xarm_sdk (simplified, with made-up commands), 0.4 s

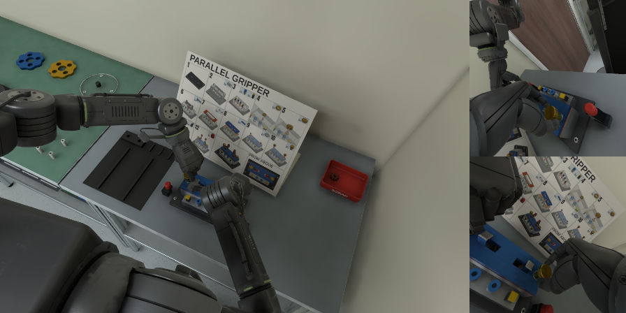R 443 -198 98, -1 0 -100, 97 -23 -1, 14, tips 10 21 104, 12 58 106, 6 38 53, -8 36 47, -18 35 43. L 466 -57 97, 1 -1 -100, 61 80 0, 13, tips 14 -23 104, 12 -59 106, 6 -38 53, -8 -34 48, -18 -34 44. Base. Camera 70 -265 876, 53 11 -84, 28 -96 6
right.set_servo_cartesian([443.1, -198.1, 98.0, -179.5, -0.2, 76.9])
right.set_gripper_position(143)
right.move_thumb(9.6, 21.5, 104.4)
right.move_index(12.1, 57.7, 106.0)
right.move_middle(5.8, 37.5, 53.4)
right.move_ring(-8.4, 36.0, 47.1)
right.move_little(-18.3, 35.2, 42.7)
left.set_servo_cartesian([465.7, -56.6, 97.0, -179.9, 0.6, 142.7])
left.set_gripper_position(136)
left.move_thumb(14.0, -22.8, 104.2)
left.move_index(12.1, -58.9, 105.7)
left.move_middle(5.8, -37.6, 53.2)
left.move_ring(-8.0, -34.1, 47.8)
left.move_little(-17.9, -34.0, 43.7)
base.move(0.0, 0.0, 0.0)

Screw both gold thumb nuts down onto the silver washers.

right.set_servo_cartesian([442.7, -197.7, 98.4, -177.1, -0.1, 124.2])
right.set_gripper_position(209)
right.move_thumb(11.6, 17.0, 104.4)
right.move_index(12.1, 61.8, 105.9)
right.move_middle(5.8, 36.6, 58.0)
right.move_ring(-8.4, 35.0, 50.1)
right.move_little(-18.3, 34.7, 45.2)
left.set_servo_cartesian([464.5, -56.0, 96.7, -178.9, 0.2, 190.2])
left.set_gripper_position(181)
left.move_thumb(14.1, -20.3, 104.2)
left.move_index(12.7, -60.9, 105.7)
left.move_middle(5.8, -37.2, 53.5)
left.move_ring(-8.1, -33.8, 48.4)
left.move_little(-17.6, -34.1, 43.7)
base.move(0.2, 0.0, 0.0)
